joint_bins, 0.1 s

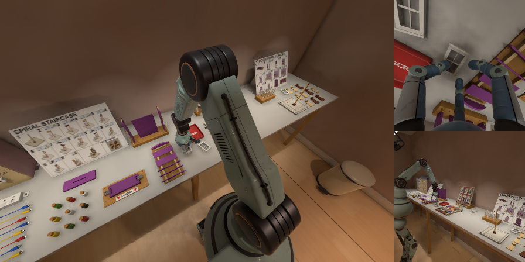R joints -3 38 112 0 25 -91, 457 26 50, 1 1 -100, -7 100 1, 42, tips 0 -29 147, 25 14 147, -25 14 147. Torso joints 318. Base. Camera 35 173 745, 55 -31 -78, -49 -87 0

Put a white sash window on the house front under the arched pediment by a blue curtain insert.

128 127 128 128 129 128 152 128 126 128 128 128 128 128 128 128 128 128 128 128
